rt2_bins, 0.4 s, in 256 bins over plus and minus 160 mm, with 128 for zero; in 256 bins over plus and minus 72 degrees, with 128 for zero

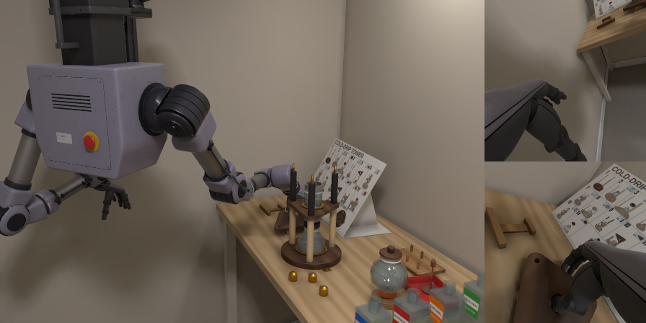R 682 -265 30, 0 0 -100, 97 -24 0, 52, tips 15 13 124, 24 80 125, 5 80 125, -11 40 67, -27 37 60. L 333 306 81, 0 -1 -100, -100 0 0, 96, tips 15 12 123, 26 -105 124, 5 -106 125, -16 -106 122, -40 -102 103. Base. Camera -827 -835 706, 85 45 -27, 47 -88 -1

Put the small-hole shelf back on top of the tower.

0 128 128 127 128 128 127 184 128 132 128 128 123 128 128 123 128 128 128 128 128 128 128 128 128 128 128 128 128 0 128 128 128 128 128 128 128 128 128 128 128 128 128 128 128 128 128 128
